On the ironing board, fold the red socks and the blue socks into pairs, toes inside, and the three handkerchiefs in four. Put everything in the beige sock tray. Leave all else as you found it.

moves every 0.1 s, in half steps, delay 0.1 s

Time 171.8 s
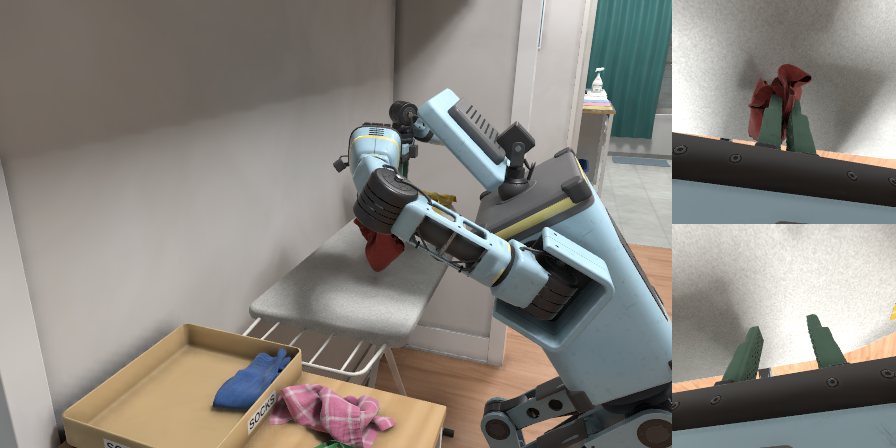C519 R551615662500600500539500592049e619592679 L521617577496599516532486594007e523578493

hold
L500500500
hold
hold
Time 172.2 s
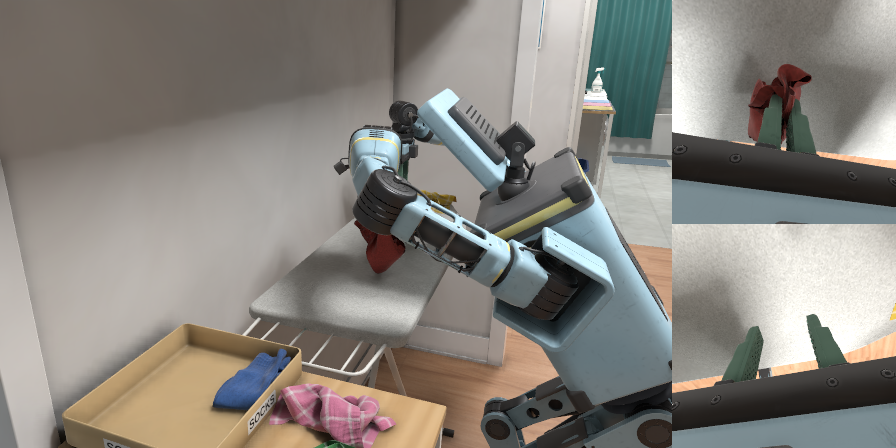C519 R551615662500600500539500592049e619592679 L522618578495599516532486594007e523578493

hold
hold
hold
hold
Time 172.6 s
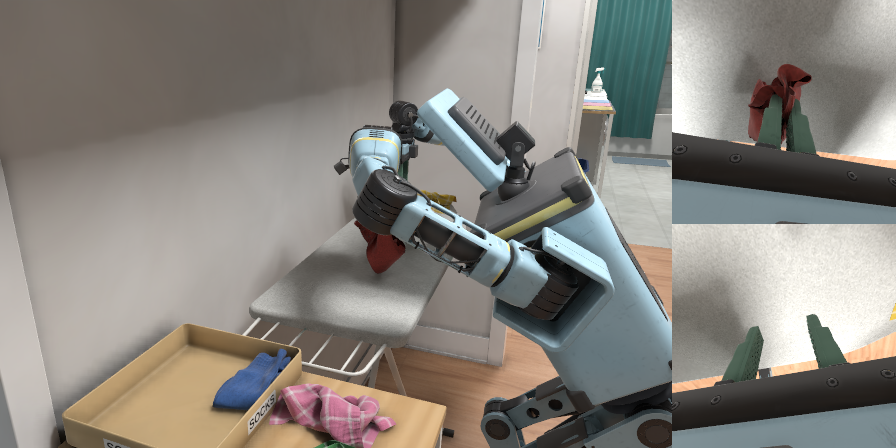C519 R551615662500600500539500592049e620592679 L522618578495599516532486594007e523578493

hold
hold
hold
hold
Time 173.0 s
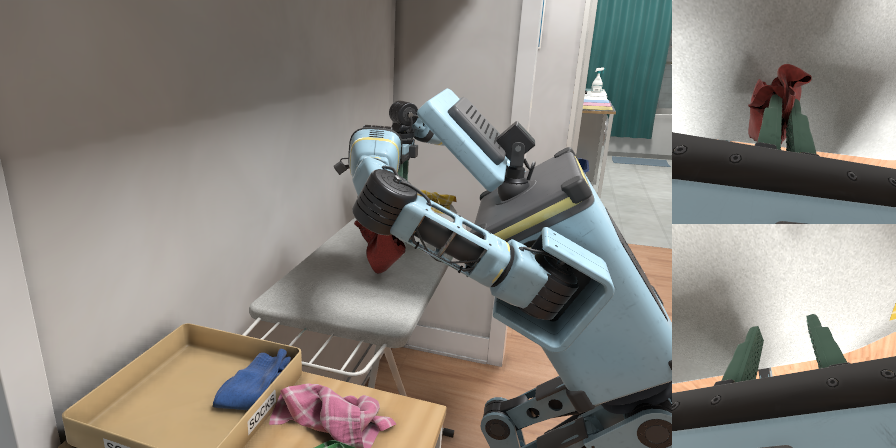C519 R551615662500600500539500592049e620592679 L522618578495599516532486594007e523578493

L499506496
L497512491501500497500
L496514487
L494516483
L494522481502502499500
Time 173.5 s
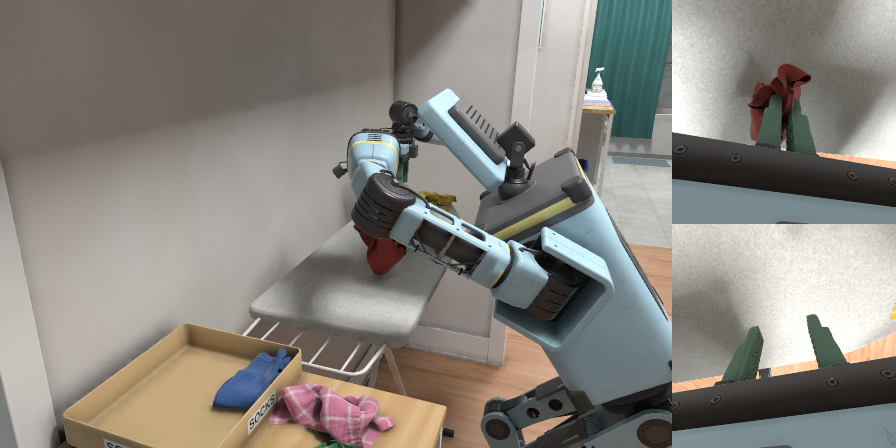C519 R551615662500600500539500592049e620592679 L521620576497599517532485594007e522580491

L492526477
L490532470503500497500
L488534464e490518453
L487536460506500498500e492520450
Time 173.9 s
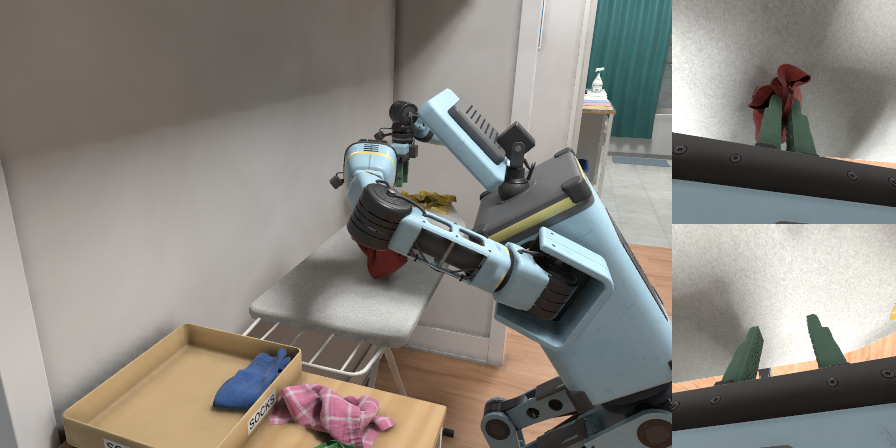C519 R551615662500600500539500592049e620592679 L519626571498598518532484593007e519584485

L489536460505500496500e492526446
L488538458505500496500
L487536456507500496500
L488534458507502496500
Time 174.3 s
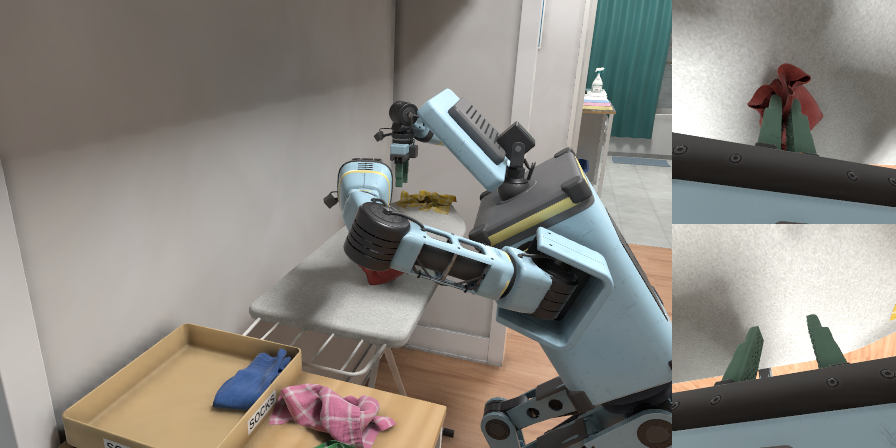C519 R551615662500600500539500592049e620592679 L517634562500598522531479593007e518589473

L489532461505502496500
L491528467505500496500
L493526473507500496500
L495522479505500496500
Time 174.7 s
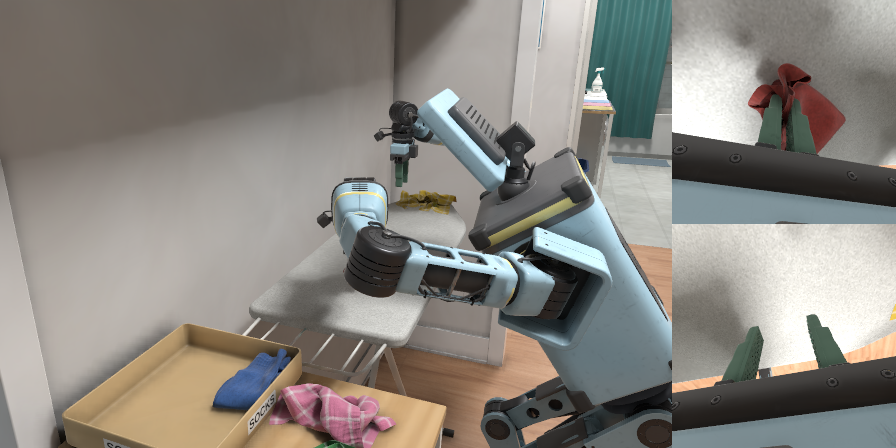C519 R551615662500600500539500592049e620592679 L514641553503596526531474591007e518596462

L496518480504500499500
L497514484504500499500
L498510488503500497500
L498506494
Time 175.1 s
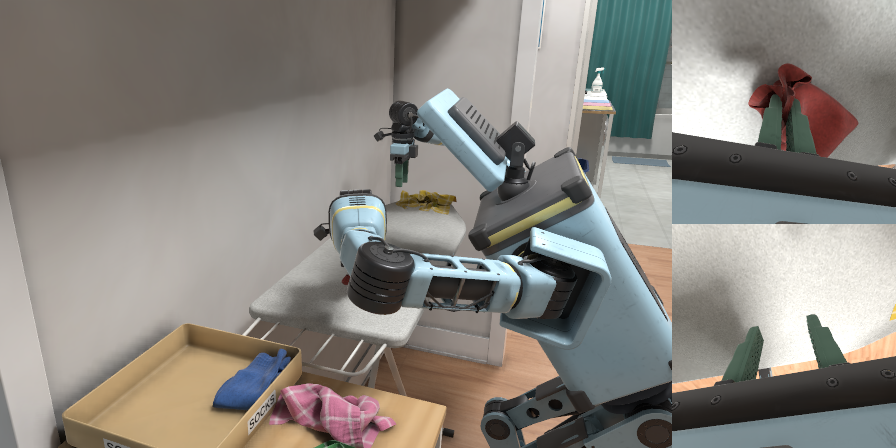C519 R551615662500600500539500592049e620592679 L513646549505595530531470590007e518600456

L499502498
hold
hold
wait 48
L499500496500500500513
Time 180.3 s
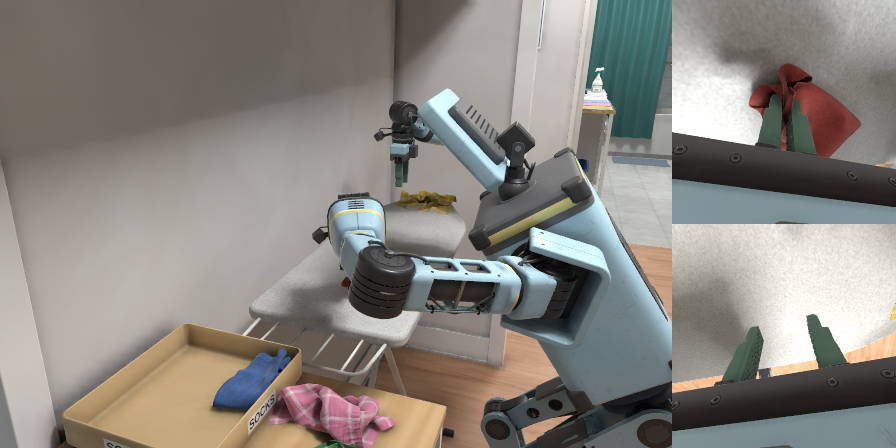C519 R551615662500600500539500592049e619592679 L513646548506595530531469590007e519601455

L497500492496500501529e502492499
L496498489492500503500e502484506
L496496487488500502519
L496492487484500501500
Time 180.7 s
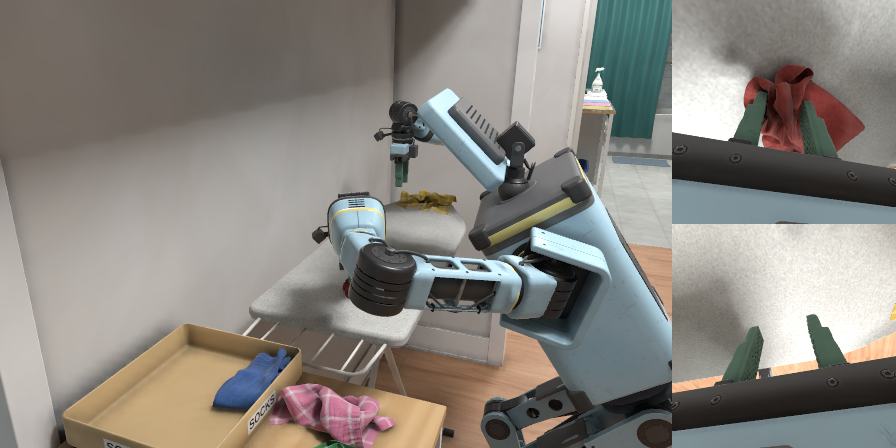C519 R551614662500600500539500592049e620592679 L513646546505596528531472591036e519599455

L494486487481502500505
L493472492480508503500
L497460499479518505500
L503450509480526509500
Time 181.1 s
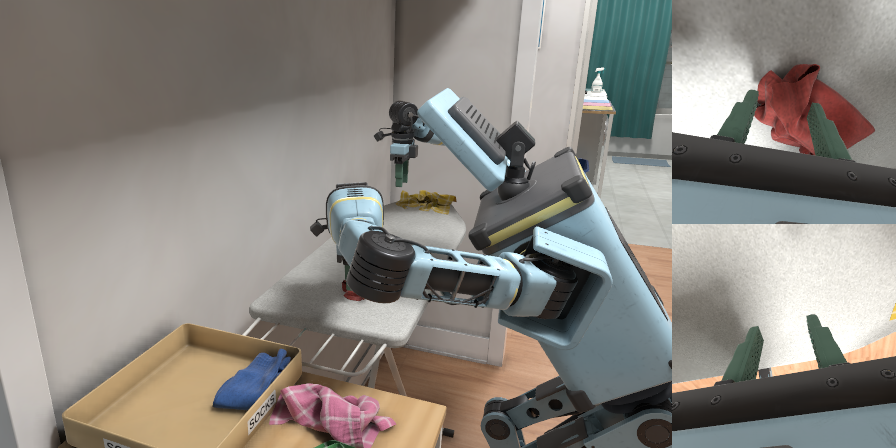C519 R551615662500600500539500592049e620592679 L511644544504599516532483593054e518595460

L506450519480530511500
L507462521487528506500
L508474516496526501500
L504488507500516500500
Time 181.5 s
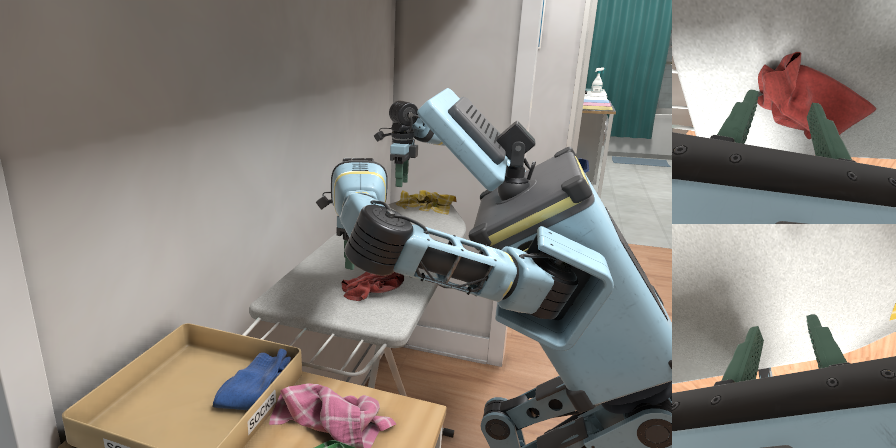C519 R551615662500600500539500592049e620592679 L512632547499600500553500585054e518588470

L501496502
hold
hold
hold
L499506490502502499497e502500487
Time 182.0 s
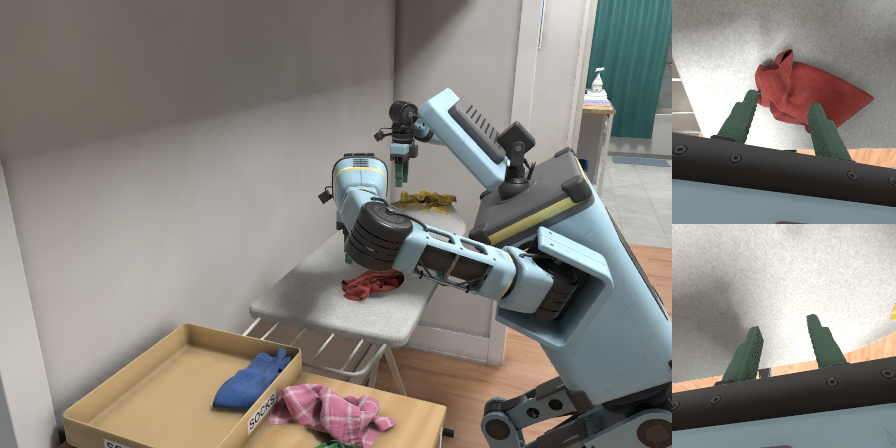C519 R551615662500600500539500592049e620592679 L513631548500600500559500581054e518587472

L496514480505506496490e501508472
L492522471508508493500
L491530467509510490491
L492540469509512490500
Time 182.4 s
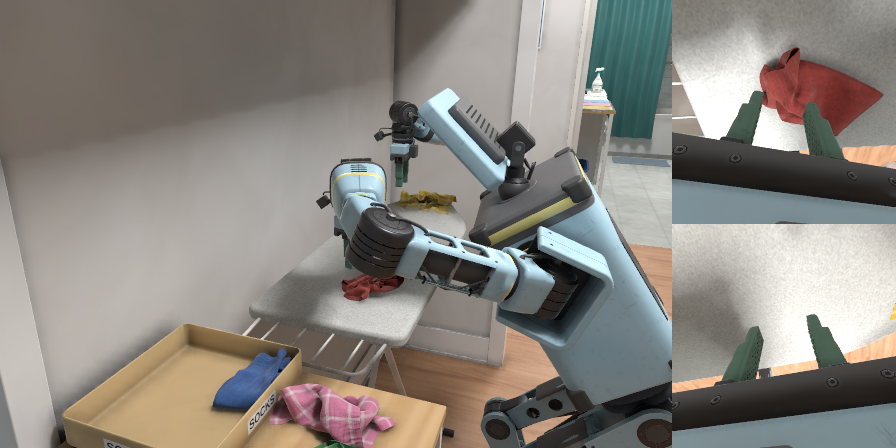C519 R551615662500600500539500592049e620592679 L512633544502600504562495578044e518590466

L495548479511512490500
L498550488510508492500
L499544496505504496500
L500536500503500497500
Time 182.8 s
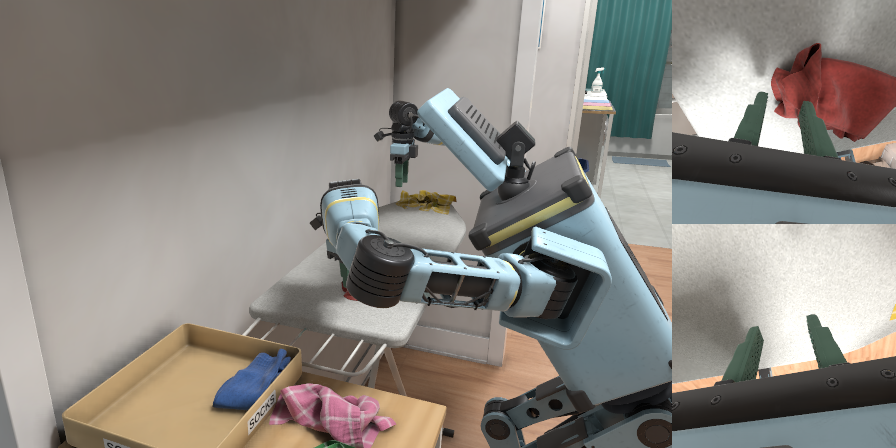C519 R551615662500600500539500592049e620592679 L511643539510599511567485573035e518599458

L500526500
L500514500
hold
hold
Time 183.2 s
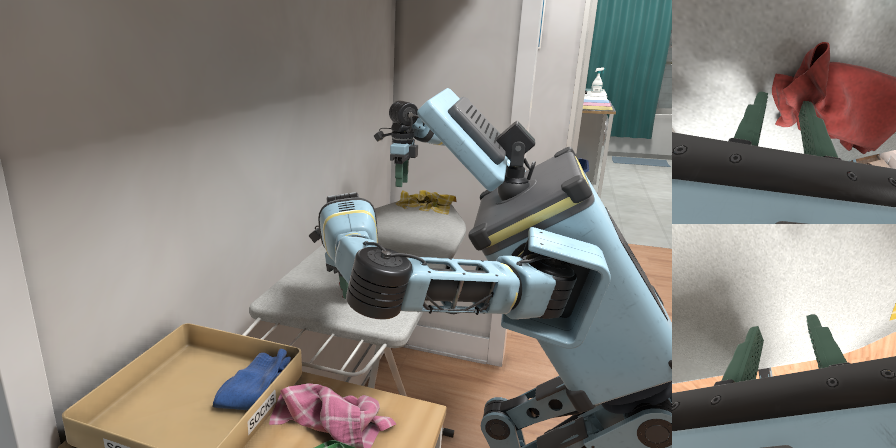C519 R551615662500600500539500592049e620592679 L511649539511599513567483572035e518602457

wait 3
L500502500
L500504500
L500506500
L500504500
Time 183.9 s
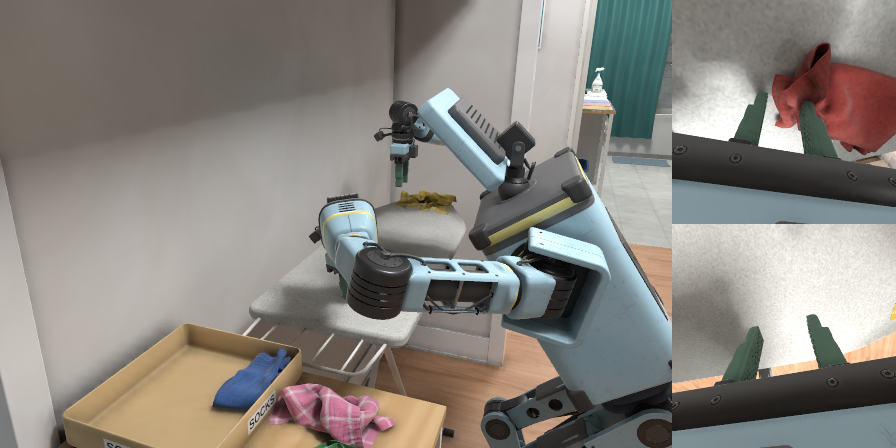C519 R551615662500600500539500592049e620592679 L511650539511599513567483572035e518602457

L500504500
L500504500
L500506500
hold
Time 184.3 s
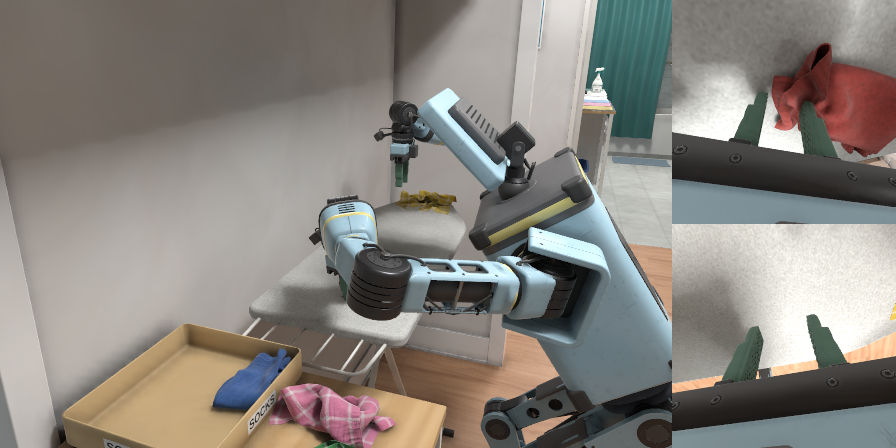C519 R551615662500600500539500592049e620592679 L511651539511599513567483572035e518603457

L501504502
L503504501
L502506499
L500504500
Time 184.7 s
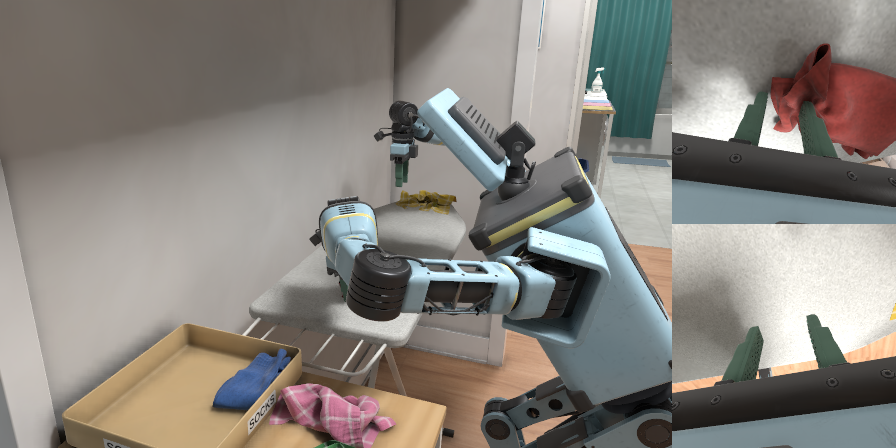C519 R551615662500600500539500592049e620592679 L511651539511599513567483572035e518603457

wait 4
L501502502500500500495
L501504504
L503504503500502500491
L504504505
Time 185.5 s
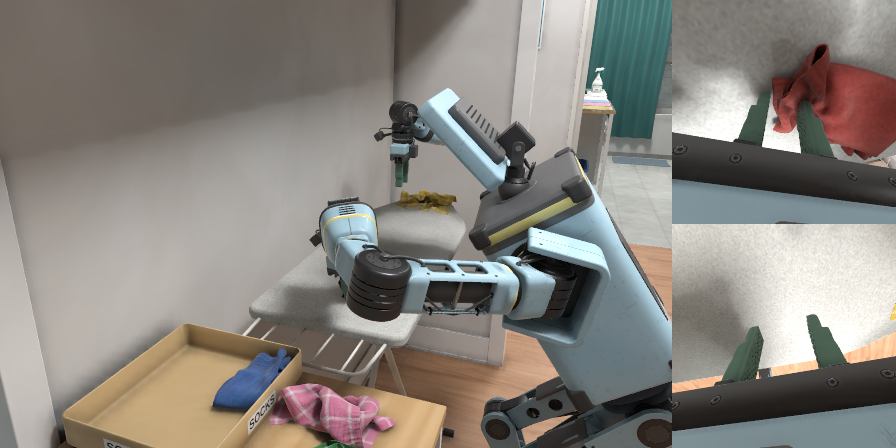C519 R551615662500600500539500592049e620592679 L511652540511599513567483573031e517603457

L504502505500500500493
L506502504
L506502504500500500494
L504502505
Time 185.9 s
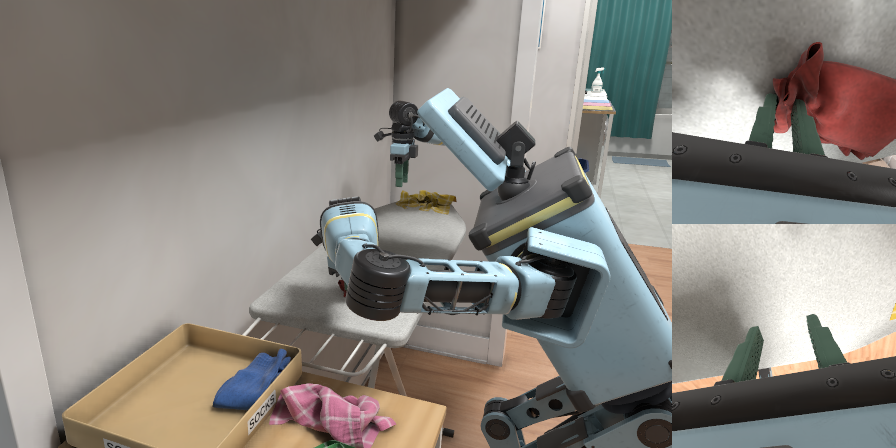C519 R551615662500600500539500592049e620592679 L512652540511599513567483572018e517603457

L504504505500500500496
L506504504
L506504504499500498495
L506504504
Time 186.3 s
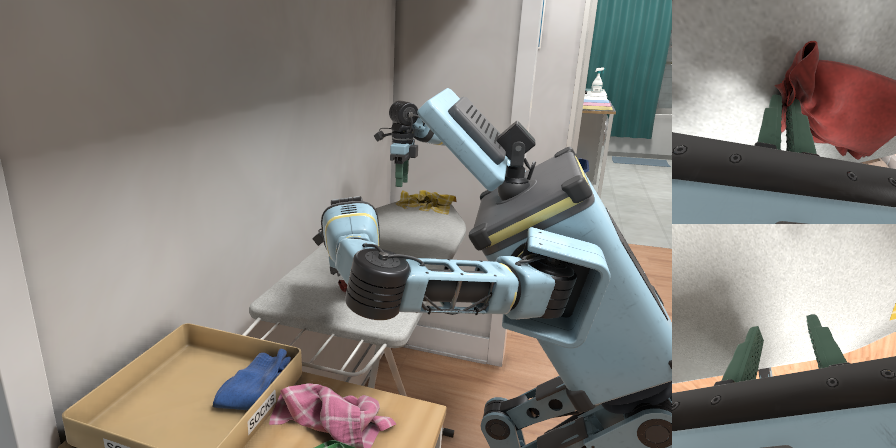C519 R551615662500600500539500592049e620592679 L513652541511598513567483572007e517603458

L504504505
hold
hold
hold
